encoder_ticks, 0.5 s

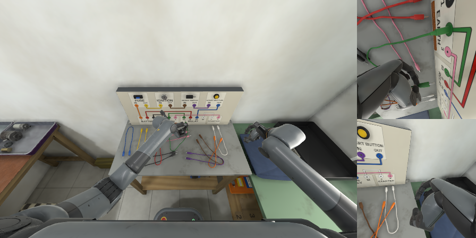R joints -20 57 -3 130 29 -63 77, 472 -351 166, 13 35 -93, 81 -57 -10, 10, tips 17 28 108, 26 65 109, 6 44 75, -13 40 66. L joints 20 10 -33 88 40 -62 152, 595 -57 86, 43 -88 -20, 13 -16 98, 0, tips 17 -37 108, 24 -53 109, 6 -45 64, -14 -43 57. Torso joints 745. Base. Head 0 49. Camera 128 0 698, 66 0 -75, 0 -100 0
1824,2693,2009,3523,2377,1335,2922,10,17,28,108,26,65,109,6,44,75,-13,40,66,2275,2161,1677,3052,2505,1339,3778,0,17,-37,108,24,-53,109,6,-45,64,-14,-43,57,745,0,0,2048,2049,2602

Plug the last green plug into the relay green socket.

1822,2693,2010,3524,2376,1335,2922,10,17,28,108,25,65,108,6,44,75,-13,40,66,2295,2136,1700,2990,2528,1385,3769,0,18,-42,105,24,-48,106,6,-45,64,-13,-42,57,746,0,0,2048,2051,2603
